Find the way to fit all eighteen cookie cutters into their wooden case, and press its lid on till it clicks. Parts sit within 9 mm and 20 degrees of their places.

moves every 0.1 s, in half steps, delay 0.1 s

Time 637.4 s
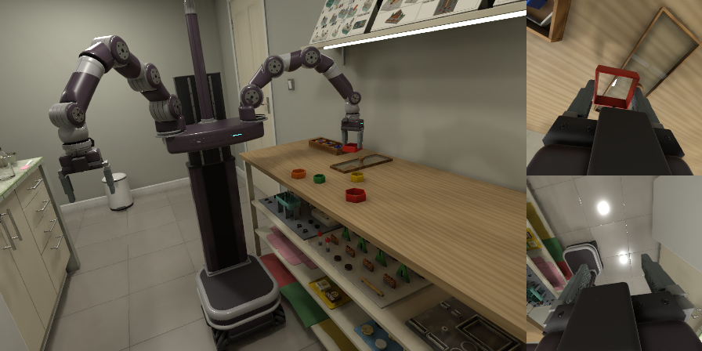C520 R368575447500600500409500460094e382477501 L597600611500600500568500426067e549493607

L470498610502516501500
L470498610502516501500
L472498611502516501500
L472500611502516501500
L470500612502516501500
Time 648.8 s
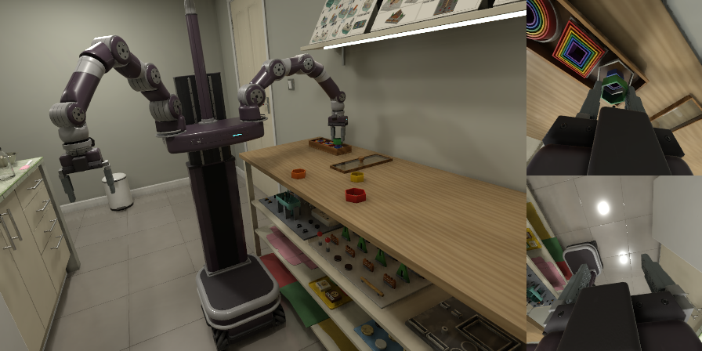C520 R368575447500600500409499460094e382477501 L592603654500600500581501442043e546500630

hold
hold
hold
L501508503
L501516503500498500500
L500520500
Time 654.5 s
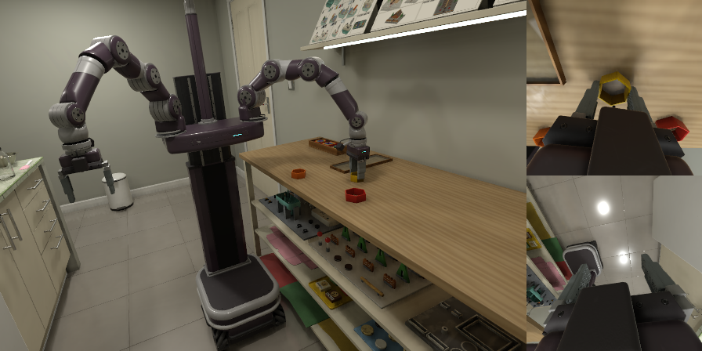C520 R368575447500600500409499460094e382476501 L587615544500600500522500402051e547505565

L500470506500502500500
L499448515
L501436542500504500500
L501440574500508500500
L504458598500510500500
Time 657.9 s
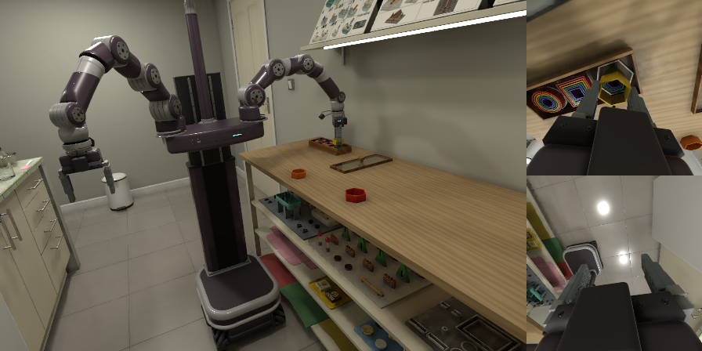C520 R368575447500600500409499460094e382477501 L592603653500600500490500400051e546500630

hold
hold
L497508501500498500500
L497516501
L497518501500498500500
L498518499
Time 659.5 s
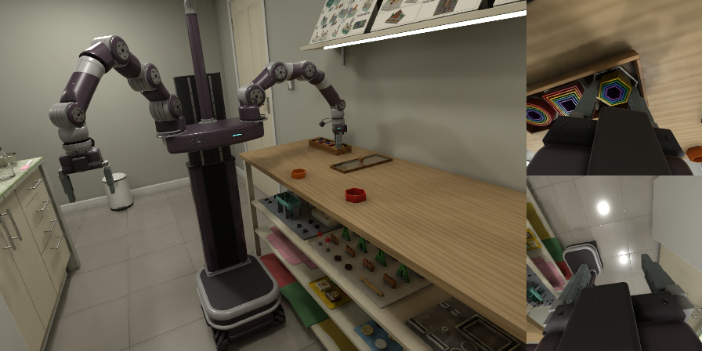C520 R368575447500600500409499460094e382477501 L592612653500600500491500400055e548507631

L479458474500496500500
L458470448500494500528
L442482426500492500500
L435490416500490500500
L431496414499490502500
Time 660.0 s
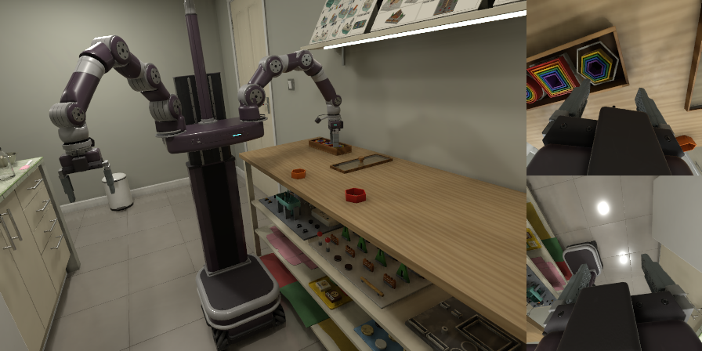C520 R368575447500600500408499460094e382477501 L582606640501600500496500400083e543493623

L431498414499490502500
L433498415499492502500
L433498415499492502500
L431498414497490501500
L432500412497490501500
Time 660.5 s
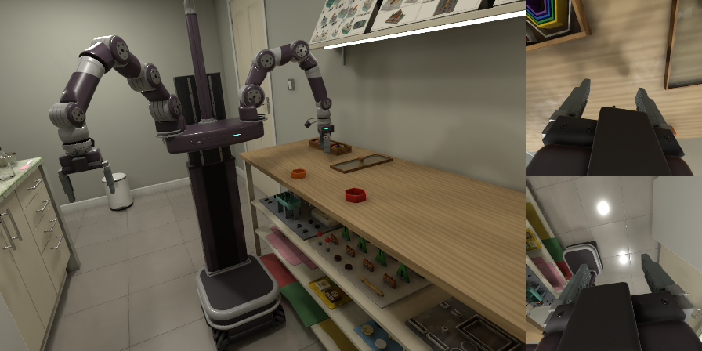C520 R368575447499600500409499460094e382477501 L565605617500600501505501400083e538484611

L432500412500490500500
L433500415500492500500
L433498415497492501500
L431498414497490501500
Re501500498 L431500414497490501500e469494435
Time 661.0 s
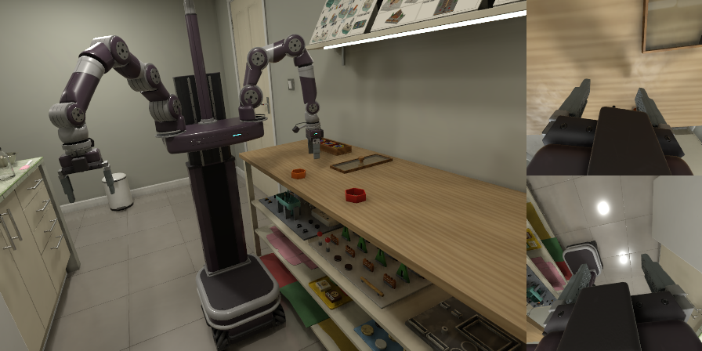C520 R368575447500600500409499460094e382477501 L547605595500600501513501401083e532480595

Re500498500 L433500415499490502500e450498433
Re500498500 L433498415499492502500e437502435
L435498416500492500500e440500438
Re500500500 L443498429498494499500e449502452
L459500446497496501500e461502464
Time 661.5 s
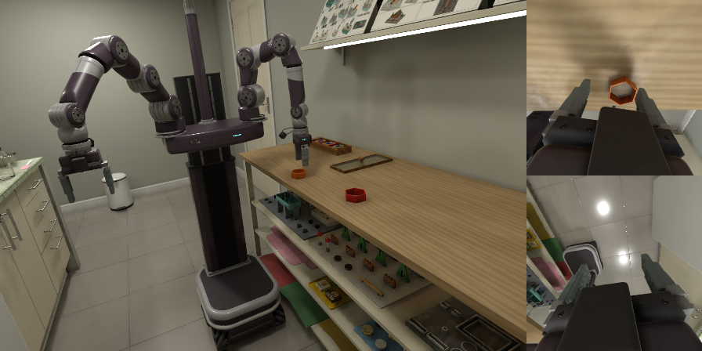C520 R368575447500600500409499460094e382476501 L531605573501600501521501402083e518480579

L476500469497498501500e483502480
Le494502492
L501498498
hold
hold
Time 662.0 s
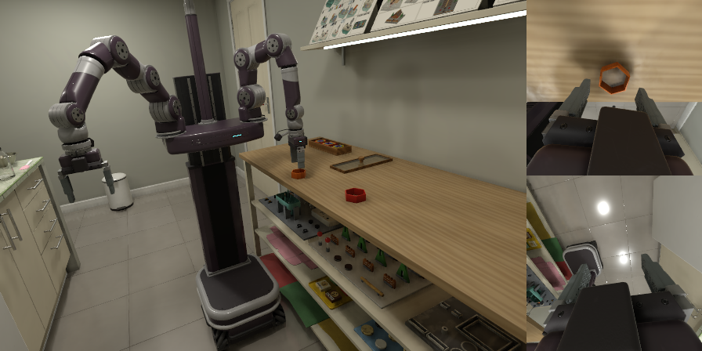C520 R368575447500600500409500460094e382476501 L528605569500600500522500402083e516480577

hold
hold
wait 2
L501500504
hold
hold
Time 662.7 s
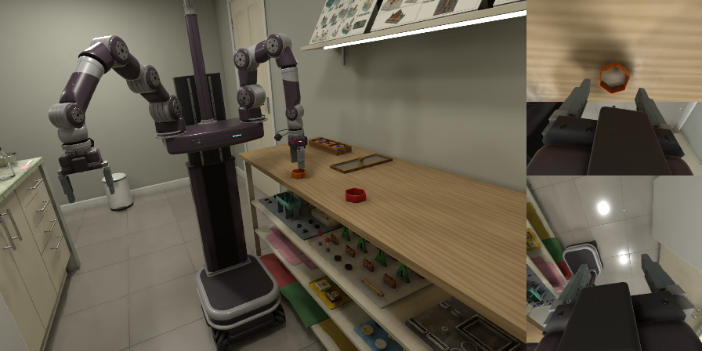C520 R368575447500600500409500460094e382477501 L528606569500600500522500402083e516480577

hold
Re500498500 L499520502e503520499
Re500496500 L499542504500500500488e508540496
Re500496500 L499548504e508548496
Re500496500 L499540504e503540499
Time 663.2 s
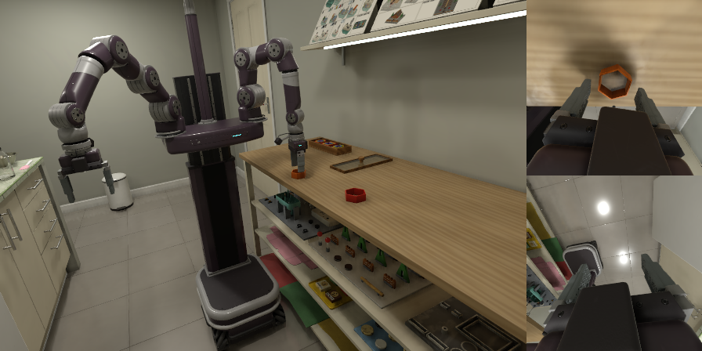C520 R368575447500600500409500460094e382476501 L528612570500600500522500402071e518487576

L499522502e503524499
L499506502e503508499
Le500500500
L499500502500500500484
hold
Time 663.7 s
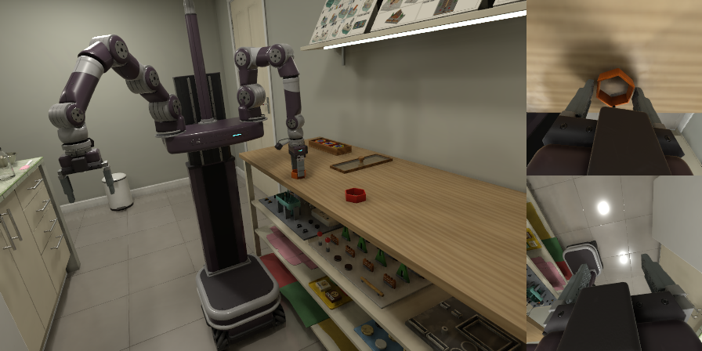C520 R368575447500600500409500460094e382476501 L528615570500600500522500402060e518490576

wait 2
L501500503500500500495
L501498503
L501492503
L502468507500502500500
L510444516
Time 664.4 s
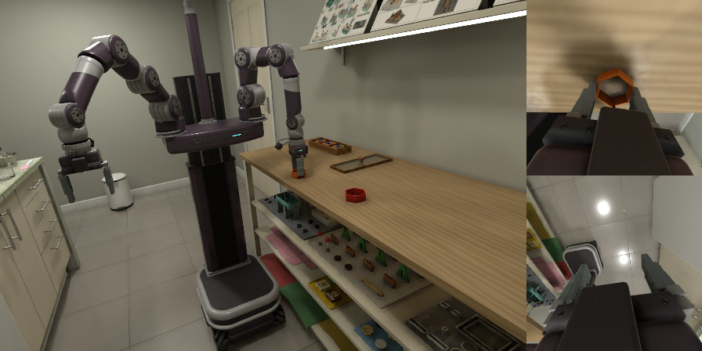C520 R368575447500600500409500460094e382476501 L528614570500600501521501402059e517487577

L529434539500506500500
Re502500501 L548442566499508502500e514450553
L564464586499510502500e536468558
Re502502501 L572484595502510501500e542490558
L575496598503510499500
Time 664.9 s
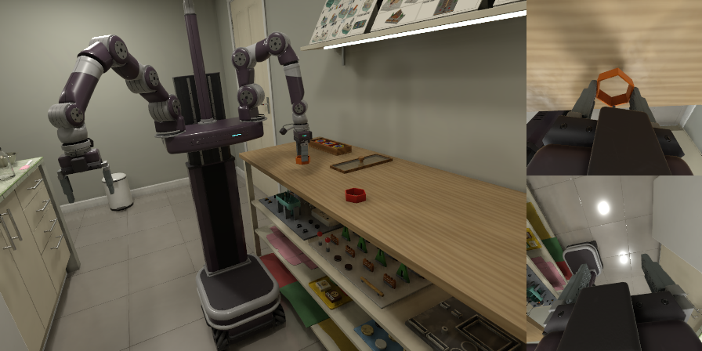C520 R368575447500600500409500460094e381476500 L539601584499600498515499401059e521478591

L573500600503510499500
L573498600503510499500
L573500600503510499500
L573500600503510499500
L573500600503510499500
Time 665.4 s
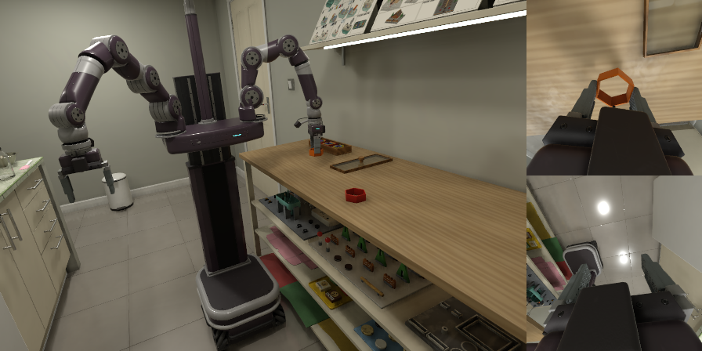C520 R368575447500600500409500460094e382476501 L557601608499600499506499400059e529482606

L573500600503510499500
L573500600503510499500
L573500600503510499500
L573498600503510499500
L573500598501510498500
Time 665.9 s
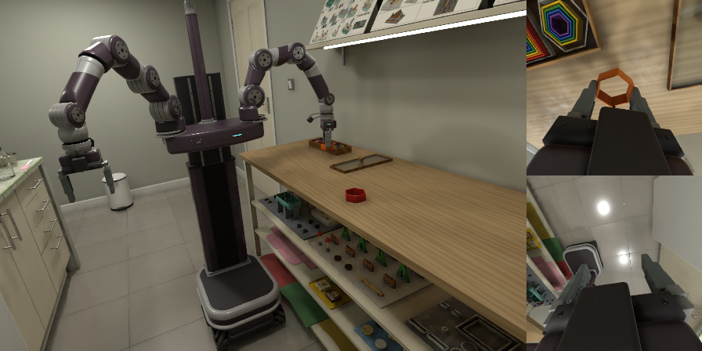C520 R368575447500600500409500460094e382476501 L576601633499600499497499400059e538491620

L572502595501508498500
L560508581501506496500
L545512563503506497500
L524508535
hold
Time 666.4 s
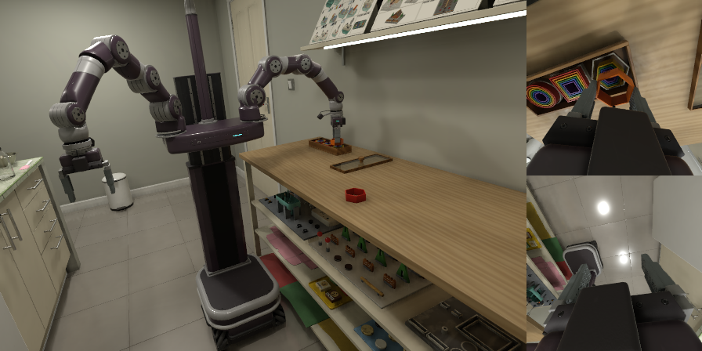C520 R368575447500600500409499460094e382476501 L591603653499600500490500400059e544502629

hold
hold
L500498500
hold
hold
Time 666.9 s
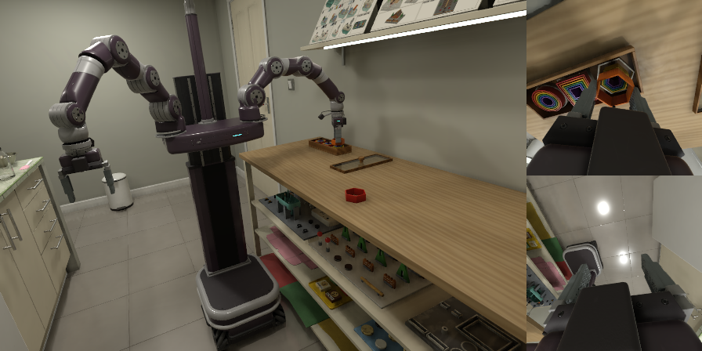C520 R368575447500600500409499460094e382476501 L591603654500600500490500400059e544502629

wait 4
L498498499
hold
hold
L497498501
hold
L498502499
L499510497500498500500
L499516497
